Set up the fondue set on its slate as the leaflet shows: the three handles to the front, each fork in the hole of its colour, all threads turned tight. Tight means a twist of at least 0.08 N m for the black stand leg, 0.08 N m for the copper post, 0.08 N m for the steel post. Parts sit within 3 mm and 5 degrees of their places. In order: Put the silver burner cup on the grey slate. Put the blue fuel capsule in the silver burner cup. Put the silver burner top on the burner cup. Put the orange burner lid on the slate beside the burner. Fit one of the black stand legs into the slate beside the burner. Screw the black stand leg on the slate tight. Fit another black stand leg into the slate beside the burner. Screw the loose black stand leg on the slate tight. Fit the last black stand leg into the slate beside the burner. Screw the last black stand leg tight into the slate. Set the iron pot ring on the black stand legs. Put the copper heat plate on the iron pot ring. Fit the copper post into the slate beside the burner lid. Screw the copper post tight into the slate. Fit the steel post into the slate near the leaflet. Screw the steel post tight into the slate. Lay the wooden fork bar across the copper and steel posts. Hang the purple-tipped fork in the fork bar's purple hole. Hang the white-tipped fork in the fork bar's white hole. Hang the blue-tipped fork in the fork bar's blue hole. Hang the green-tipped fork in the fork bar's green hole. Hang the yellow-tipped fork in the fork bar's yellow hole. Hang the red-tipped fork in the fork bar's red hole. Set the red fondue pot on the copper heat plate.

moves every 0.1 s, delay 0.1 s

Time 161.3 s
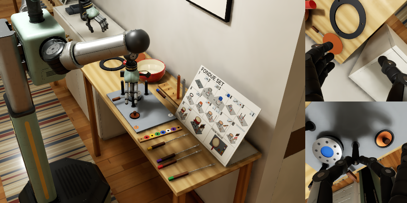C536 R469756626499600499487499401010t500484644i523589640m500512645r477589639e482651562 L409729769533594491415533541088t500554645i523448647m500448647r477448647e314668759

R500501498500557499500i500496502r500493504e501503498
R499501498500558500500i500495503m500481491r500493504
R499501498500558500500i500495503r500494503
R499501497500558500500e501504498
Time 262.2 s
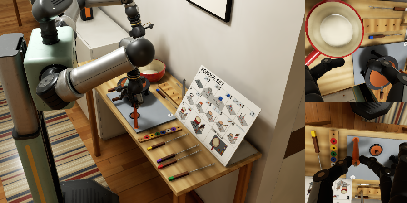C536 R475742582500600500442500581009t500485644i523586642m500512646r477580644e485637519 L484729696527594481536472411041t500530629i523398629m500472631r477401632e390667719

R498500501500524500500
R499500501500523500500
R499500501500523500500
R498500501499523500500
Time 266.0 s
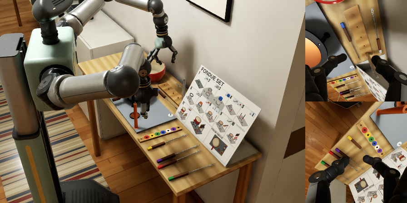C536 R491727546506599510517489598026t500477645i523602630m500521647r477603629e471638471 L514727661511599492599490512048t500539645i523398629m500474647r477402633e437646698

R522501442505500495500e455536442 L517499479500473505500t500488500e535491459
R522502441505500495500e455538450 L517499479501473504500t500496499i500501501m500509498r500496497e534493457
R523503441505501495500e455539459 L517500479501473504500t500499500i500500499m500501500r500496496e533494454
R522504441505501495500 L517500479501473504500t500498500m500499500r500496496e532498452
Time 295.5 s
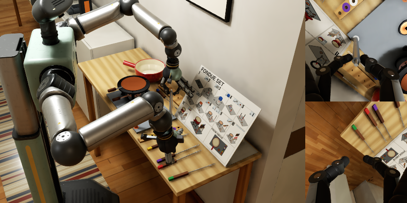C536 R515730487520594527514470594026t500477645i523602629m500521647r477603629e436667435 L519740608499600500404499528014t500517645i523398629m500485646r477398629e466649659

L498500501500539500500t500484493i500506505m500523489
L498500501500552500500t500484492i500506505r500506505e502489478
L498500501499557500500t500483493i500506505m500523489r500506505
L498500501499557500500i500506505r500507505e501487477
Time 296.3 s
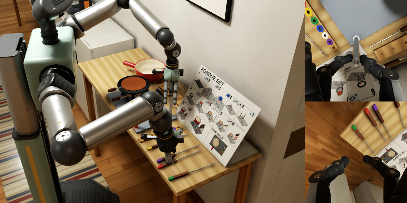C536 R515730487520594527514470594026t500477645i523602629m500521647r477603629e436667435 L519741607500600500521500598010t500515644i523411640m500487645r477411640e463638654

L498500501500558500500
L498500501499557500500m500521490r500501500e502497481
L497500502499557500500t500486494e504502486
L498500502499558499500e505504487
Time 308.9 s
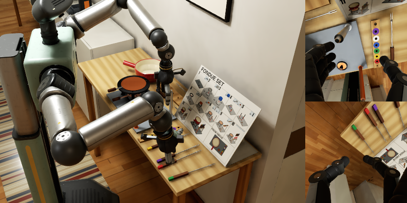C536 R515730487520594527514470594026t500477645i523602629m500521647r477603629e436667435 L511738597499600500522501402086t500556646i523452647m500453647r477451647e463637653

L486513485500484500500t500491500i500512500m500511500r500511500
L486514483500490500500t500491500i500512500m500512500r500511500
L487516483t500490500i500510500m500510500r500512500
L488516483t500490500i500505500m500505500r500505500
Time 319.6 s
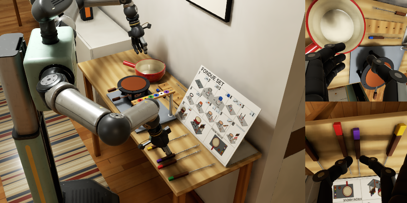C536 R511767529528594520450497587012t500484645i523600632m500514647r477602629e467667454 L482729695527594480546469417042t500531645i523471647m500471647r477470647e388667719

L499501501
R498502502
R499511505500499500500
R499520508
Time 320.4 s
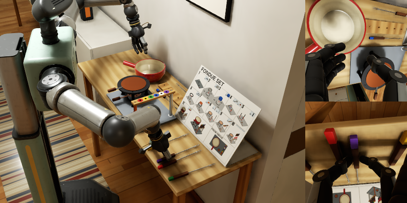C536 R511776531528594520449496586012t500484645i523600632m500514647r477602629e470671456 L482729696527594481546470417042t500531645i523471647m500471647r477470647e388667719

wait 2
Rt500498501m500502500
Rt500493501m500505500
Rt500488501m500508500
Rt500483500m500511500
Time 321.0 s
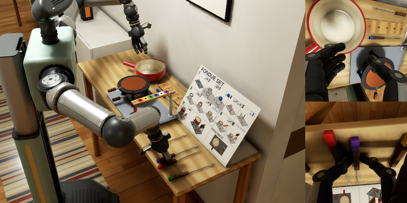C536 R511776531528594520449496586014t500484645i523600632m500516647r477602629e470672456 L482729696527594481546470417042t500531645i523471647m500471647r477470647e388667719

Rt500483500
Rt500485500
Rt500489500
hold
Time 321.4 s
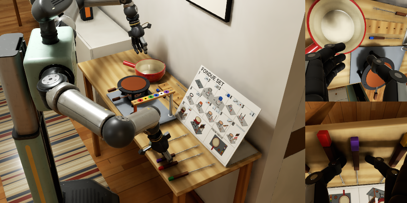C536 R510776532528594520449496586038t500470644i523600632m500526647r477602629e470672456 L482729696527594481546470417042t500531645i523471647m500471647r477470647e389667719

hold
Rt500498501
Rt500499501
Rt500501501
Rt500502501
Rt500503501
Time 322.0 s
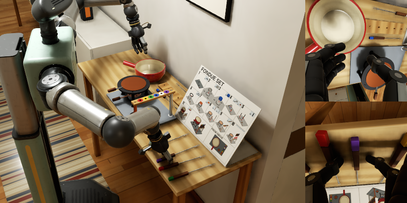C536 R511776531528594520449497586043t500466645i523600632m500527647r477602629e470672456 L482729696527594481546470417042t500531645i523471647m500471647r477470647e389667719

Rt500500501i500503498m500497500
Rt500504500m500494500
Rt500507500
Rt500511500m500494500
Rt500513500m500496500
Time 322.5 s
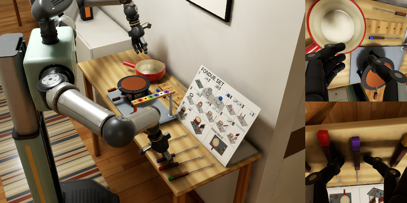C536 R511776531528594520449497586037t500468645i523602630m500522647r477602629e470671456 L482729696527594481546470417042t500531645i523471647m500471647r477470647e389667719

R498503502t500505498i500499501m500491497r500499501
R498504502t500512496i500495505m500480492r500495504
Rt500518493i500494505m500472487r500494505
Rt500518494i500494505r500494505
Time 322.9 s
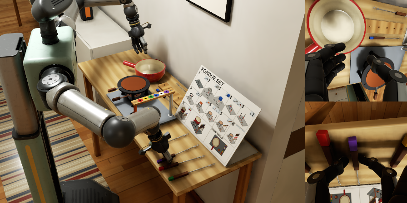C536 R511776531528594520449497586012t500478643i523601631m500508643r477600631e470672457 L482729696527594481546470417042t500531645i523471647m500471647r477470647e389667719

Rt500512496i500491507m500486494r500494505
Rt500505499i500490508m500495499r500494505
Rt500503500m500497500r500493505
R499503500m500495499r500493504
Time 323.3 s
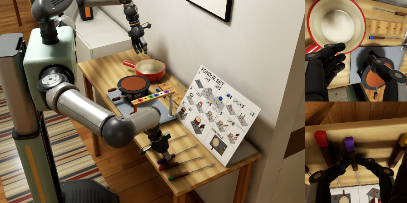C536 R510776532527594521449496586008t500481643i523594636m500507643r477593637e470672456 L482729696527594481546470417042t500531645i523471647m500471647r477470647e388667719

R499502500m500494498r500496503
R499498500t500504499m500492497r500495503
R499492501r500495503
R499484502t500504499m500494498r500498501
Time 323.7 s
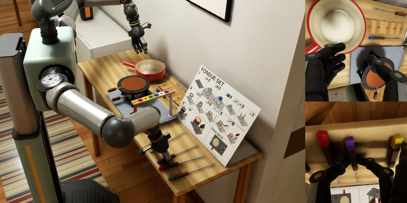C536 R511776531528594520449496586009t500480644i523589640m500507643r477587641e470672456 L482729696527594481546470417042t500531645i523471647m500471647r477470647e389667719

R498476504t500501500m500498500r500499500e493488494
R498464509i500502498m500499500r500501499e495482497
R499452514t500501500i500503498r500501499e497477501
R499445517500500501500t500502500m500496499e497476502
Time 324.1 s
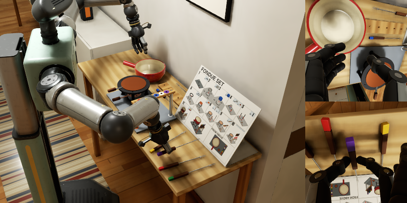C536 R511765533528594521449496586010t500480644i523589640m500508644r477585642e469666456 L482729696527594481546470417042t500531645i523471647m500471647r477470647e388667719

R499441518t500503499i500499500m500495498e496473503
R499439518500499500500t500504499i500500499m500494498r500498501e495472504
R498439519499496498500t500505498i500499501m500493497r500496502e494472505
R498442518496484492500t500506498i500494503m500492496r500495502e490476500
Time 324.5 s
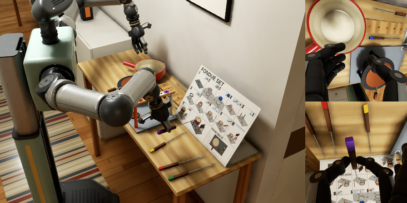C536 R511737540528594521448496585009t500480644i523590639m500507644r477585642e468653459 L482729696527594481546470417042t500531645i523471647m500471647r477470647e388667719

R498445516492470484500i500493504m500491496r500495502e486481495
R497454515489462479500i500498501r500496502e484487491
R497462514487460477500t500506498m500491496e485492489
R498465516485460476500r500498501e487494491
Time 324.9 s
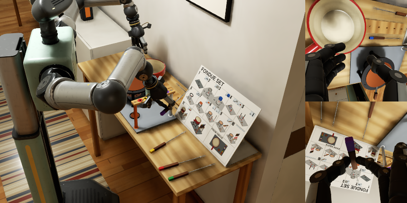C536 R510715547540588525418522553008t500480644i523582644m500506644r477580644e465642461 L482729696527594481546470417042t500531645i523471647m500471647r477470647e389667719

R498467518483461475500m500491496e489494493
R497471521481463474500e493494497
R497471524480464473500e495493500
R497474527478466473500e498491505
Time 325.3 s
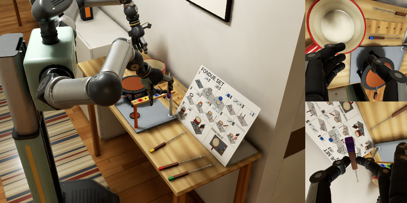C536 R510701554555577532421560492008t500480644i523584643m500506644r477578645e461635462 L482729696527594481546470417042t500531645i523471647m500471647r477470647e389667719

R497478530476467472500e502490510
R498481533474468471500e505489516
R498485534474471471500e507489520
R497489537472473471500
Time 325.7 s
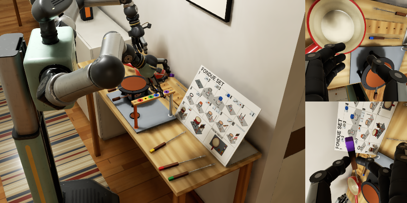C536 R510691567568563537468571438008t500480644i523584643m500506644r477578645e463627471 L482729696527594481546470417042t500531645i523471647m500471647r477470647e389667719

R497493538471475470500
R497495540469476469500
R497497540469479470500e509490544
R496498545471482472500e505489553
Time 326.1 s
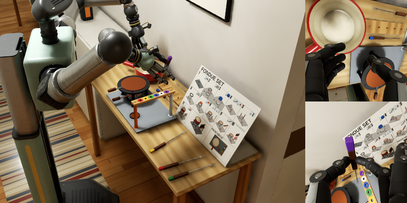C536 R510687583579547541524538411008t500480644i523584643m500506644r477578645e468618492 L482729696527594481546470417042t500531645i523471647m500471647r477470647e389667719

R496498548474485475500e497487558
R497502540484492484500e492489545
R497506529494497493500e496497527
R498505514499499499500e502502504
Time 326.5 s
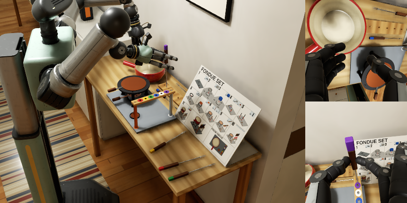C536 R510687601584535543546498411008t500480644i523584643m500506644r477578645e465611521 L482729696527594481546470417042t500531645i523471647m500471647r477470647e389667719

Re505503491
hold
R497501501500500500500
Rm500490495
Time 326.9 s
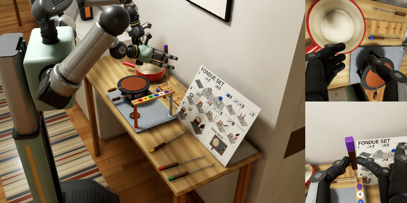C536 R510688602583535543546498411008t500480644i523584643m500506644r477578645e464610525 L482729695527594481546470416042t500531645i523471647m500471647r477470647e389667719

R497501502
R498506501498500501500
R500511499497501502500
R500508500
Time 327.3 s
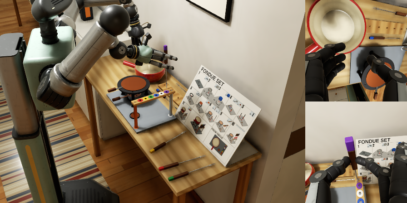C536 R510689603583536542546497411008t500480644i523584643m500506644r477578645e464611526 L482729696527594481546470417042t500531645i523471647m500471647r477470647e389667719

hold
R497501501
hold
hold
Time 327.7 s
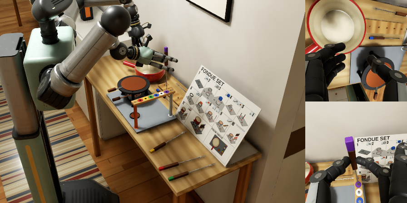C536 R510691602583537541546497411008t500480644i523584643m500506644r477578645e465611527 L482729696527594481546470417042t500531645i523471647m500471647r477470647e389667719

R499501501499500502500
R499501500499500504500
R498501500499501504500
R498501501498501504500
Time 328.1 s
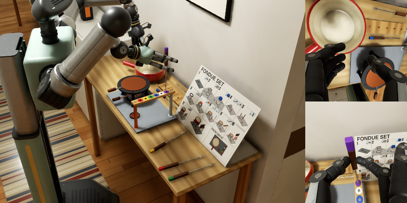C536 R510691602582541541545498411008t500480644i523584643m500506644r477578645e465612524 L482729696527594481546470417042t500531645i523471647m500471647r477470647e389667719

R499501502498500504500
R499501501499500504500
R499503500499501503500
R498504500499501502500
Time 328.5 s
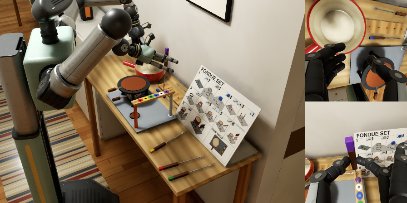C536 R510691602580546539545498411008t500480644i523584643m500506644r477578645e466612522 L482729696527594481546470417042t500531645i523471647m500471647r477470647e389667719

R498506501
R498506501
R498506501
R498500501
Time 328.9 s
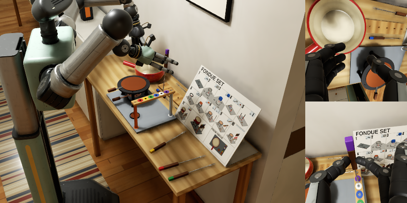C536 R510693601579547538544498410008t500480644i523584643m500506644r477578645e467612522 L482729696527594481546470417042t500531645i523471647m500471647r477470647e389667719

Rt500506499m500495499
Rt500504499
Rt500504499
Rt500505499m500497499
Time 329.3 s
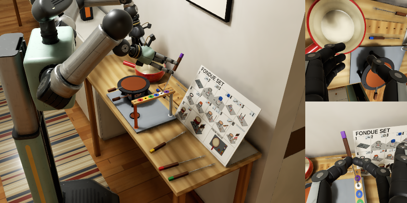C536 R510693601579547538544498410000t500485643i523584643m500500642r477578645e467612522 L482729696527594481546470417042t500531645i523471647m500471647r477470647e389667719

Rm500496499
hold
Rt500497502i500513490m500507504r500516491
Rt500500502i500518486m500504504r500525484
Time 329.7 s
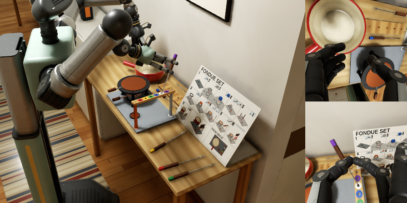C536 R510693601579547538544498410000t500486643i523584643m500500643r477578645e467612522 L482729696527594481546470417042t500531645i523471647m500471647r477470647e389667719

Rt500502501i500517487
Rt500504500
R498498501t500505500
R498494501t500505500
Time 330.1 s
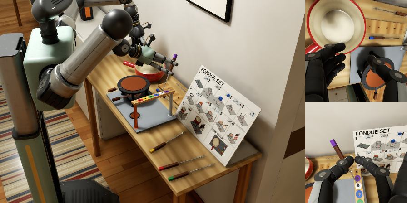C536 R510693601579547538544498410000t500487645i523599633m500504647r477602630e467612522 L482729696527594481546470417042t500531645i523471647m500471647r477470647e389667719

R498493502t500504500
R498496502t500505500
Rt500502499m500497498
Rt500503498i500501499m500494497r500497503
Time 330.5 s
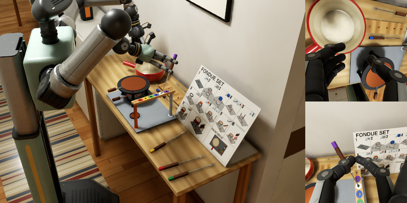C536 R510690601579547538544498410000t500491645i523600631m500506647r477603629e466612521 L482729696527594481546470417042t500531645i523471647m500471647r477470647e389667719

Rt500503498i500499501m500493497r500495504
Ri500498502r500495505
Rt500503499i500498502r500496503
R497501501i500498502r500495504
hold
